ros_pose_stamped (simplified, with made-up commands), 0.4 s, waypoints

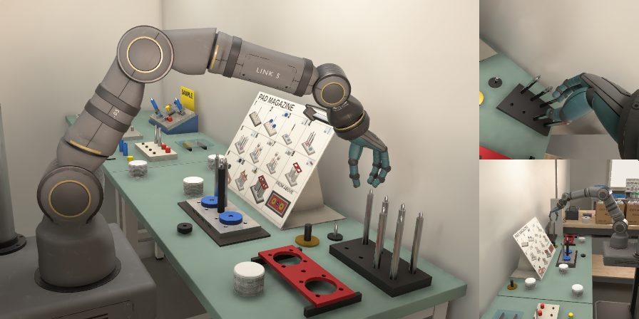R 579 -152 1040, 0 0 -100, 99 -11 0, 24, tips 13 21 105, 20 57 105, 5 57 106. Base. Camera -48 -817 1340, 45 85 -29, 89 -46 3
pose: {position: {x: 0.5787, y: -0.1525, z: 1.0399}, orientation: {x: -0.747, y: -0.665, z: 0.002, w: 0.001}}
gripper: {position: 0.0236}
thumb: {thumb_x: 0.0126, thumb_y: 0.0210, thumb_z: 0.1045}
index: {index_x: 0.0205, index_y: 0.0570, index_z: 0.1049}
middle: {middle_x: 0.0053, middle_y: 0.0574, middle_z: 0.1057}
base: {forward: 0.0000, left: 0.0000, turn_left: 0.000}

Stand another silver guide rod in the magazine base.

pose: {position: {x: 0.5939, y: -0.1974, z: 1.0209}, orientation: {x: -0.752, y: -0.659, z: 0.000, w: -0.001}}
gripper: {position: 0.0239}
thumb: {thumb_x: 0.0127, thumb_y: 0.0216, thumb_z: 0.1045}
index: {index_x: 0.0204, index_y: 0.0571, index_z: 0.1049}
middle: {middle_x: 0.0052, middle_y: 0.0578, middle_z: 0.1055}
base: {forward: 0.0001, left: -0.0001, turn_left: 0.000}
